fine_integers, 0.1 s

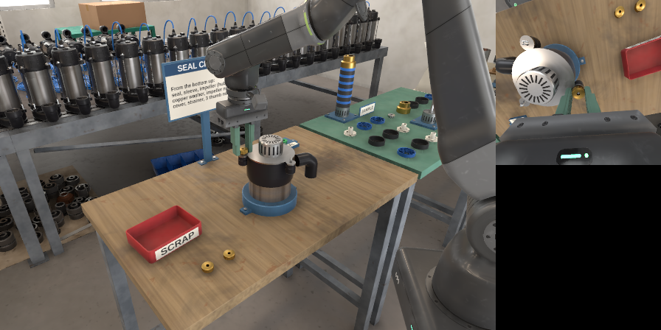R 526 -255 160, 0 0 -100, 78 63 0, 23. Camera 400 492 534, 13 -86 -49, -99 -14 -1
52562,-25550,15968,13527,28298,-41,2329

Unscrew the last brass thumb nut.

52533,-25472,15968,13552,28307,-32,3829
